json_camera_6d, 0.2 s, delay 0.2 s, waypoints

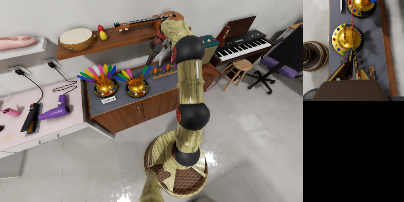R -29 -317 842, -43 58 69, -37 -81 46, 2. Base. Camera 809, 0 -51 -86
{"arm": {"position": [-0.029, -0.317, 0.842], "rotation": [-0.823, 0.055, -0.566, -0.369, -0.810, 0.457], "gripper": 0.002}, "base": [0.000, 0.000, 0.000]}

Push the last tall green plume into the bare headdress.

{"arm": {"position": [-0.035, -0.312, 0.850], "rotation": [-0.824, 0.057, -0.564, -0.368, -0.811, 0.455], "gripper": 0.000}, "base": [0.000, -0.001, 0.000]}
